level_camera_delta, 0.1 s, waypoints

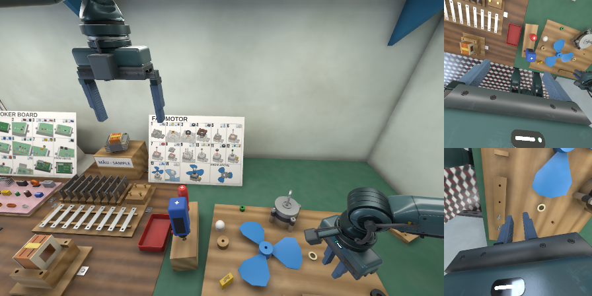R 266 483 224, 1 100 0, -28 0 96, 21. L -183 146 350, 0 100 0, 100 0 -5, 110. Base. Camera 586, 0 54 84, 100 0 0

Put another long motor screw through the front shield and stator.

R521508458499500500500 L500500500500500500500 B499500500
